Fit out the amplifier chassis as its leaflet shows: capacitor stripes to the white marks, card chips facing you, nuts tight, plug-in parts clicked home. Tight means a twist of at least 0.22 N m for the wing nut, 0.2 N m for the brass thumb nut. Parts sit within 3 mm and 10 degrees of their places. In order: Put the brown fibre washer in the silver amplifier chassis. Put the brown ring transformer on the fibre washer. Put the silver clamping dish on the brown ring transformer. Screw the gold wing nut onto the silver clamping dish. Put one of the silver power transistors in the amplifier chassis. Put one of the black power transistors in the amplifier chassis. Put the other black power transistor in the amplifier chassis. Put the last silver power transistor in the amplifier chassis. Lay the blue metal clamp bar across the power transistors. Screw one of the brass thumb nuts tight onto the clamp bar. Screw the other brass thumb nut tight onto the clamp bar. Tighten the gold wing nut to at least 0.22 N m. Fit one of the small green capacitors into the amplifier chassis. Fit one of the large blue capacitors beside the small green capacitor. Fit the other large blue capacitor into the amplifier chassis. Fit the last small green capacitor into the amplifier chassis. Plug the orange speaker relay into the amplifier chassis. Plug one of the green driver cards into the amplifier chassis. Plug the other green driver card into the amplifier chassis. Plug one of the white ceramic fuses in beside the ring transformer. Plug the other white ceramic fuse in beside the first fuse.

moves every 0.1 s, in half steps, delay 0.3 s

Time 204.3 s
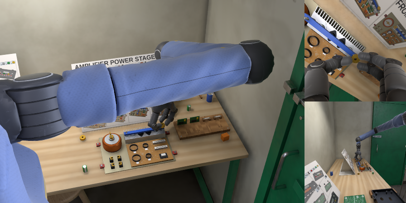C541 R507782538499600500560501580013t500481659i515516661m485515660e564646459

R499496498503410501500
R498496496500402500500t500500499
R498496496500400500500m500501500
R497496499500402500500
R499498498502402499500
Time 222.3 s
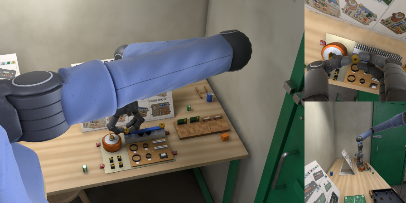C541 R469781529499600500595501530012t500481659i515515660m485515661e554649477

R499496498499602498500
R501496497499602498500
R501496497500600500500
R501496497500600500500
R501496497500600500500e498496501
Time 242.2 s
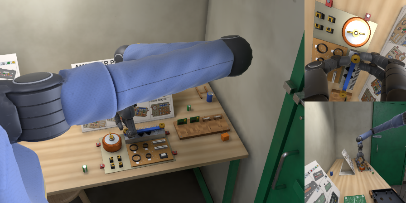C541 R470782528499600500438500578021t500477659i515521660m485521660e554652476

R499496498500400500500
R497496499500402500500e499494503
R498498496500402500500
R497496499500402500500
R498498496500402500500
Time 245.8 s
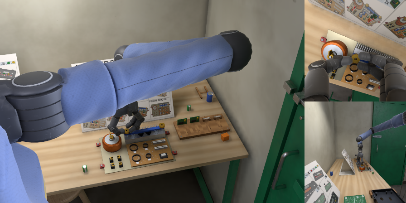C541 R469782528499600499589501546013t500481659i515517660m485517660e554649478

R499496498499600498500m500498500
R501498497500600500500t500506497i500495498m500497499e501500497
R501498497502600499500t500507497m500496499
R501498497500600500500t500508496i500495498
R501498497500600500500
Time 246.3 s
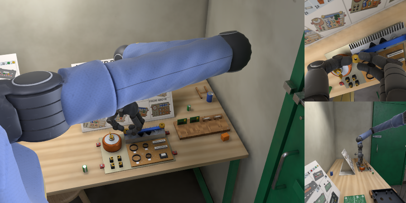C541 R469782529499600499592501461013t500481659i515517660m485515659e554650477

R501498497499600498500
R501498497499600498500
R501498497500598500500e501500497
R500498496500598500500
R500498496500600500500
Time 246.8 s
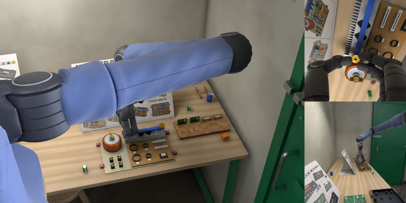C541 R469782529499600500526500403012t500481659i515517660m485515659e554651477

R500498496499600498500
R500498496499600498500e501498502
R499498494500600500500i500494497m500495498
R499498494500600500500
R499498494498600501500
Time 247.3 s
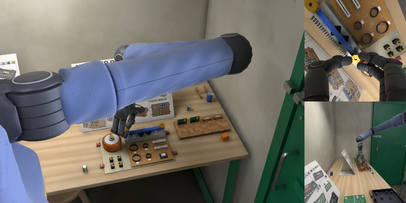C541 R469782529499600500440500420012t500481659i515517660m485515659e554651477

R499498494498598501500
R499498494500598500500
R497498495500600500500e498498501
R497498495500600500500
R497498495500600500500
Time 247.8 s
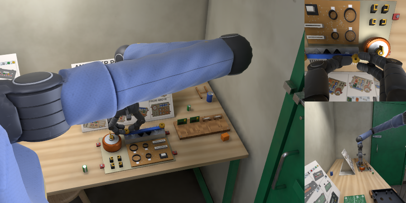C541 R470782529499600500400499497012t500481659i515517660m485515659e554652476

R497498495500600500500
R498498496498600501500
R496498497498598501500
R496498497500598500500
R496498497500600500500e500498500
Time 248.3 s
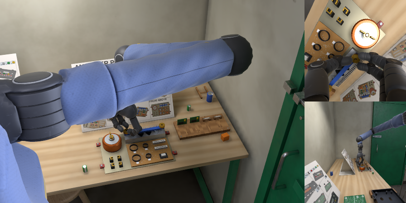C541 R470782529499600500436499577012t500481659i515517660m485515659e554652476

R496498497500600500500
R497498499500588500500
R499498498500552500500
hold
hold
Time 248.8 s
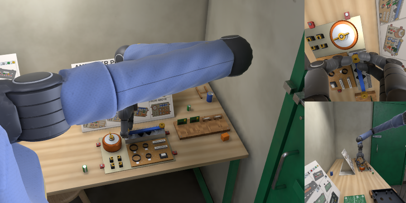C541 R470782528499600500520500598012t500481659i515517660m485515659e554653476

Rt500507496i500495497m500495497
R499498498500494500500t500503499i500498499m500498499
R499498498500476500500t500499500i500501500m500501500
R499498498502454499500t500498500i500502500m500502500
R499498498502430499500t500497500i500504500m500504500
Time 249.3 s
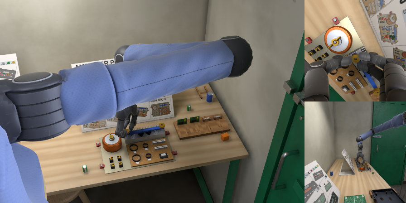C541 R470782528499600500534501594012t500481659i515517660m485515659e554653476

R498496496500412500500t500496500i500504500m500504500
R496496497500402500500m500504501e499494503
R498496496500400500500t500499500
R497496499500402500500
R499498498500402500500t500501499
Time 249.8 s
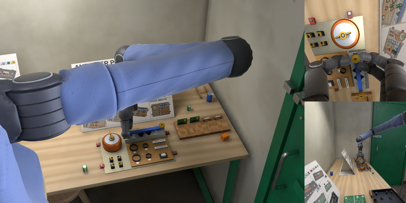C541 R470782528499600500478500598020t500477659i515520660m485519659e554652476

R499498498500402500500
R501498497500402500500e504494498
R499496498500400500500
R497496499502400499500
R496498497502402499500
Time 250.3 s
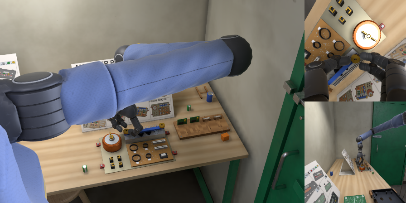C541 R470782528499600499410499544021t500477658i515521660m485520660e554652476

R498498496500402500500
R499496498500402500500e504494498
R499496498501402502500
R499496498500402500500
R499496498500402500500
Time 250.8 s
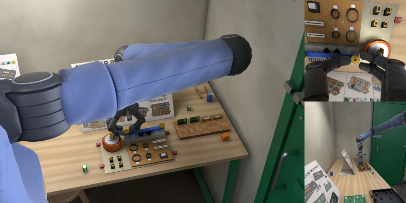C541 R470782528499600499410499457021t500477658i515521660m485520660e554652477

R497496499500402500500e499494503
R498498496500402500500
R496496497503400501500
R498498496503400501500
R501496497500402500500
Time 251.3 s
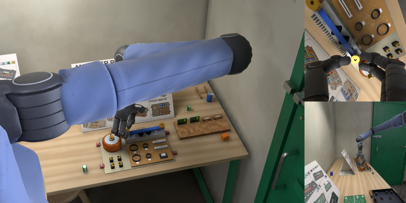C541 R470782529499600499477499403021t500477658i515521660m485520660e554650477

R499498498500402500500e497496504
R499498498500402500500
R498496496502402499500
R498496496502402499500
R498496496500402500500
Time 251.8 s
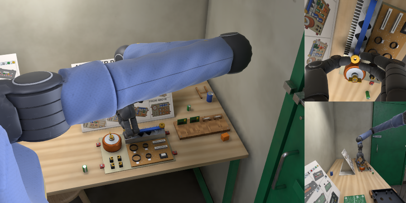C541 R470782529499600499562500421021t500477658i515521660m485520660e554650478

R499498498500402500500e502496499
R499498498500400500500
R499496498500400500500
R498496496500402500500e502496499
R498496496501414502500
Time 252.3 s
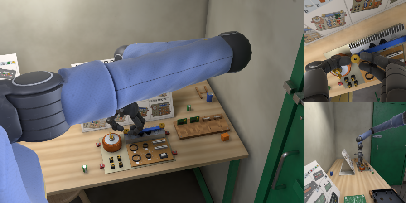C541 R470782529499600500600501499021t500477658i515521660m485520660e553650478

R499496498501450502500
R499498498500482500500
hold
hold
R498496496500502500500t500505500i500495500m500495500
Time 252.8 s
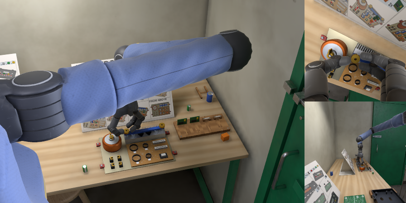C541 R470782528499600500579501562021t500477658i515521660m485520660e554649478

R498496496500504500500
Ri500495500m500495500
R499496498502504499500t500499500i500495500m500495500
R499498498500516500500i500499500m500495500
R499498498500534500500t500505497i500496497m500496498
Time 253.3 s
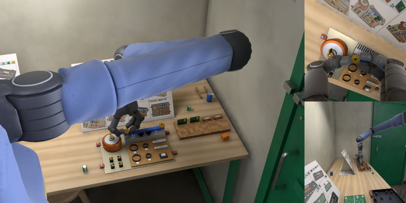C541 R469782528499600499579501561014t500481659i515517660m485517660e553649478

R498498496500562500500t500511494i500492495m500492495
R498498496500586500500t500516491i500488493m500489493e498498501
R499498498500596500500t500515491
R499498498500598500500t500516491i500486493m500487493
R499498498500598500500
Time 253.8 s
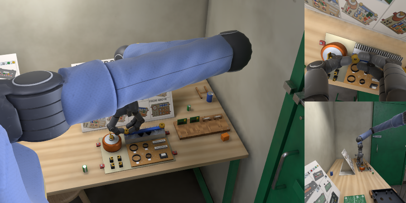C541 R469782529499600500595501532012t500480658i515516660m485515661e554649478

R499498498499598498500
R499498498499598498500
R499498498499598498500
R501498497500598500500e501500497
R501498497500596500500
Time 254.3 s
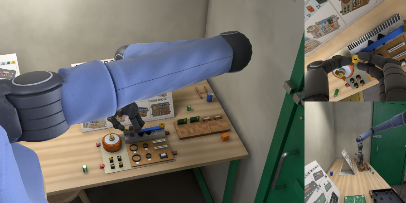C541 R469782529499600500579501439012t500481659i515516661m485515661e554650477

R501498497500596500500
R501498497499598498500
R500498496499598498500e499498503
R500498496500598500500
R500498496500598500500
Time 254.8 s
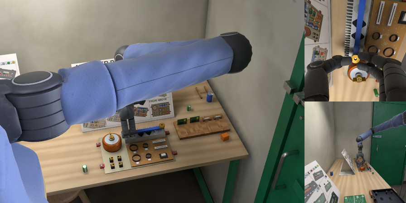C541 R469782529499600500512500401012t500481659i515516661m485515661e554651477

R500498496498598501500
R500498496498598501500
R500498496499598498500
R500498496499596498500
R500498496500596500500e500496500
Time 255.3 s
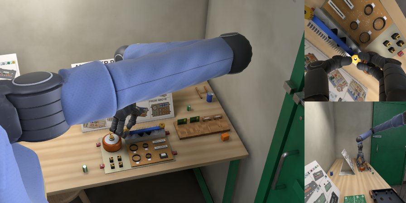C541 R469782529499600500431499428012t500481659i515516661m485515661e554651476

R500498496500598500500
R500498496500598500500
R498498496500598500500
R498498496500598500500
R498498496500598500500
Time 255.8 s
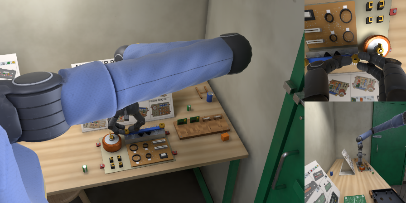C541 R470782529500600500400500508012t500481659i515516661m485515661e554651477

R498498496500598500500
R499498498500600500500i500489493m500485491e504500495
R501498497500600500500
R502496499500582500500
R503496501500544500500i500493494m500482490
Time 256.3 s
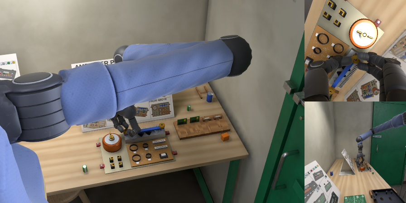C541 R469782528500600500450500587011t500481659i515513660m485517661e554653476

hold
hold
Rt500512493i500496497m500484492
R504496500501500502500t500505498i500498499m500494498
Rt500499500i500501500m500501500
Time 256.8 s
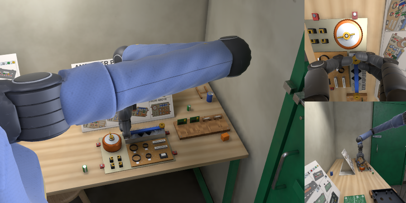C541 R469783528500600500484500599009t500482658i515510659m485518662e554653477

R504494500t500498500i500502500m500502500
R504484500t500496500i500504500m500504500
R503470501500498500500t500495500i500506500m500505500
R504462503500478500500i500512499m500503499
R500466500500452500500i500509500m500500499e506484494
R496474497500428500500m500499499e502486499
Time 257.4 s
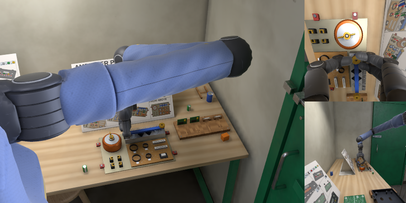C541 R469781528499600500484500599015t500479659i515512660m485521662e555652475

R496478497500410500500
R498482496500400500500
R499484498500400500500
R499484498502410499500
R499484498502424499500
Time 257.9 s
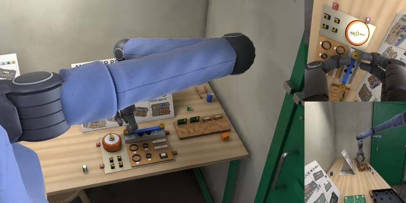C541 R470774528499600500433499574023t500476658i515521660m485522661e556649474

R499482498500444500500
R496480497500462500500
R496486497500480500500
hold
R499498498
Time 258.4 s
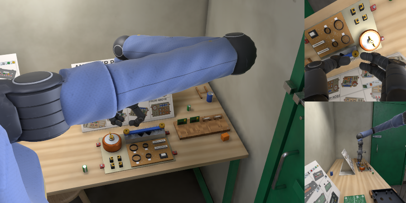C541 R470771528499600500401499515023t500476658i515522660m485522661e556649473

hold
hold
Rt500493508i500508508m500507507
Rt500474518i500529518m500528517
Rt500447519i500547519m500546518
Rt500443510i500553510m500553510
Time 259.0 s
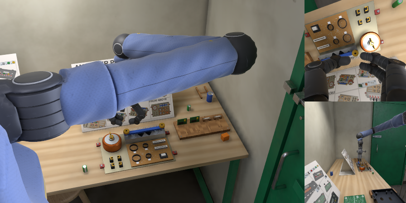C541 R470770528499600500400499510026t500475660i515523662m485524662e556649473

hold
Rt500481496
Ri500511498m500511498
Rt500496498
Rt500503500i500498499m500498499
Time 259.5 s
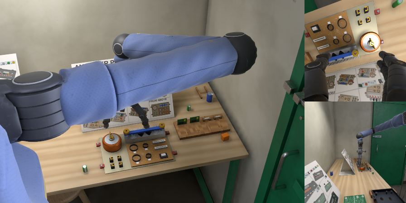C541 R470770528499600500401499510150t500411678i515583680m485583680e556649474

R498492496t500513500i500489500m500489500
R498490496t500513500i500489499m500489499
R496488497500498500500t500511499i500490499m500490499
R495488496500496500500t500507500i500490500m500489500
R492492493499494498500t500506500i500488500m500488500
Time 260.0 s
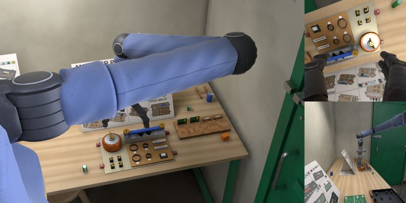C541 R470769528499600500401499510137t500420677i515579679m485579679e556648473

R488496491499490498500t500505500i500488500m500488500e498498505
R485500490500486500500t500506500i500489500m500488500e497496506
R483500489502484499500t500507500i500488500m500488500
R482502487502484499500t500508500i500488500m500488500
R479504486500482500500t500509500i500488500m500488500
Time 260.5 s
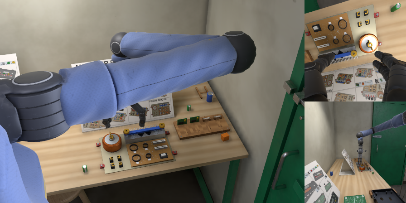C541 R467768527499600499400499503110t500430677i515562678m485562678e556648475

R479506486500480500500t500509500i500488500m500488500
R476506486500478500500t500509500i500488500m500488500
R475508484500478500500t500509500i500488500m500488500
R476508486499478498500t500510500i500488500m500488500
R479508486500480500500t500511500i500488500m500488500
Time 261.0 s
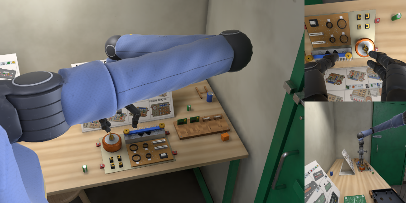C541 R462770524499600500401499485079t500443677i515544678m485544678e553649478

R479508486500482500500t500512500i500488500m500488500
R482508487500484500500t500512500i500495500m500495500
R483508489500486500500t500512500i500495500m500495500
R487510489500488500500t500513500i500497500
R490510490502490499500t500501500i500498500m500498500
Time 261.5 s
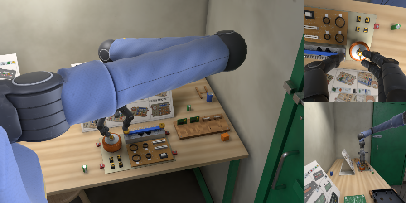C541 R457773521500600499405500468045t500460677i515528678m485527678e551652482

R493510495502494499500t500504499i500495499m500495499
R494508497500496500500i500499500m500499500
R496506497t500508498i500496499m500497499
R499504498t500502500i500501500m500502500
R499502498t500501500i500499500m500499500
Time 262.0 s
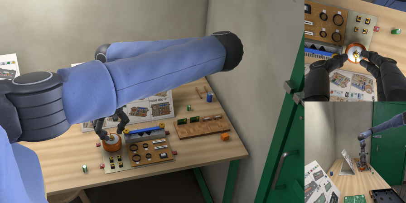C541 R455776520500600500408500461031t500470676i515523678m485523678e549654484

Rt500503499i500497499m500497499
Rt500500501i500501500m500501500
Rt500503500i500499500m500499500
Rt500501501i500498501m500498501
R498496496500502500500t500510501i500491501m500491501
Rt500502500i500499500m500499500
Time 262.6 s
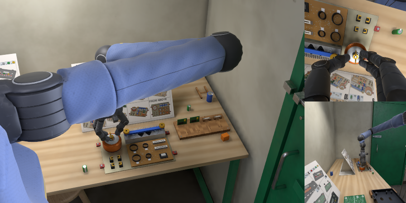C541 R455777520500600500408500461026t500474676i515522677m485522677e549654484

R498496496501502502500t500511496i500492497m500492497
Rt500505500i500496500m500496500
Rt500507499i500494499m500494499
Rt500498502i500500501m500501501
Rt500501500i500499500m500499500
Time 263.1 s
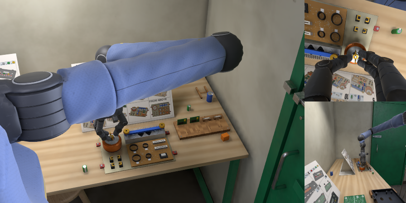C541 R455777520499600500408499462007t500484675i515514677m485514677e549654483

Rt500502499i500499499m500498499
Ri500498499
R498498496500502500500t500503499
R498498496500504500500m500498500
R498496496500514500500i500499500
R499498498500524500500t500501500
R499498498502530499500t500502500i500499500m500497499
R499498498502530499500i500498500
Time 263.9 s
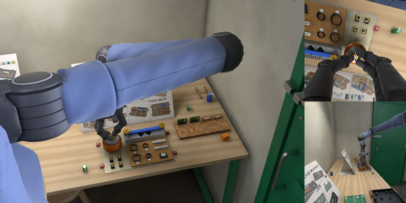C541 R455777520499600500407499464003t500487675i515512677m485513677e549654483

R499498498500532500500t500503499m500495498e500494500
R499498498500530500500t500504498i500497499m500493498
R499498498500520500500t500505498i500497499m500492497
Rt500506498i500497499m500490497
hold
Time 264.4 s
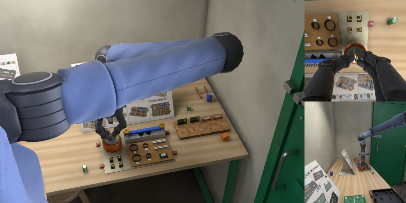C541 R455777520499600500400499490003t500487675i515510677m485515678e549653483

Rt500507497i500498499m500489496
R499498498500502500500t500508497i500497499m500488496
R499498498500510500500m500487496
R499498498500520500500t500509496i500496499m500486495
R499498498499524498500
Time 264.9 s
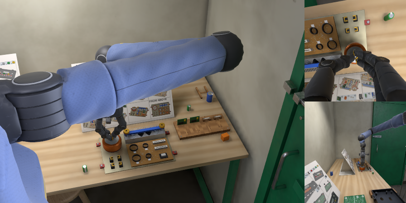C541 R455777520499600500400499496001t500488675i515507676m485516678e549653483

R499498498499524498500t500511495i500495498m500485494
R499498498500516500500
Rt500512495m500484494
Rt500513494i500495497m500483493
hold
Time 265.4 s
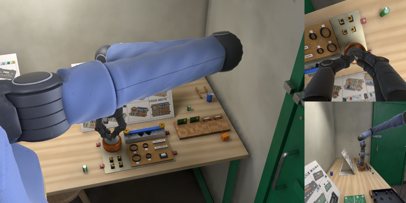C541 R455777520500600500401500512000t500488675i515506676m485515678e549654483

R499498498500504500500t500514493i500493497m500482493
R499498498500516500500
R499498498500530500500t500515493m500481492
R499498498500536500500t500516492i500492496m500480492
R499498498500538500500
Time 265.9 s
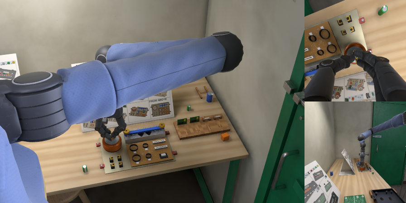C541 R455777520499600500401499514000t500489675i515506675m485515678e549654483

R501498497499538498500t500517491i500491496m500479491
R501498497501538497500
R499498498502538499500t500519490m500477490
R501498497500536500500
R501498497500524500500
